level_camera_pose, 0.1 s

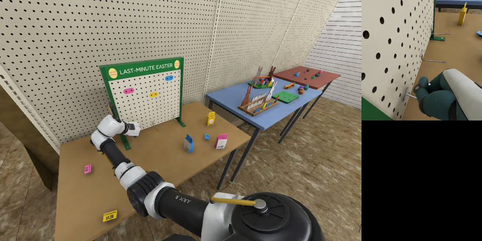R -275 520 568, -42 80 43, 84 17 51, 0, tips 38 79 91, 19 32 79, 5 40 64, -10 38 59, -21 38 54. Base. Head -41 35. Camera 1438, 2 61 79, 100 -3 0
R431630392458580543584517551000t500500500i500500500m500500500r500500500l500500500 B500500500 E500500

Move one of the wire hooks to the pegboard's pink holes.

R431630392458581542584517551000t497501499m500499501
